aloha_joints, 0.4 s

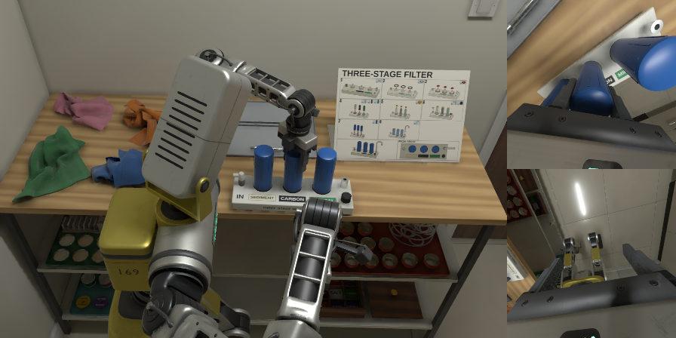R joints 132 44 -94 117 -52 98 -105, 310 -144 1112, 0 0 -100, 0 -100 0, 110. L joints 2 107 6 126 -72 86 76, 313 354 985, 0 0 -100, 65 -76 0, 55. Torso joints 364. Base. Camera 196 -675 1938, 0 72 -69, 100 2 1
[0.032, 1.865, 0.098, 2.192, -1.253, 1.504, 1.324, 0.50, 2.299, 0.765, -1.644, 2.049, -0.903, 1.708, -1.829, 1.00, 0.364, 0.000, 0.000, 0.000]

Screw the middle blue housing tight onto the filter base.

[-0.001, 1.795, 0.168, 2.193, -1.290, 1.574, 0.441, 0.46, 2.300, 0.764, -1.644, 2.050, -0.902, 1.708, -1.827, 1.00, 0.365, 0.000, 0.000, 0.000]
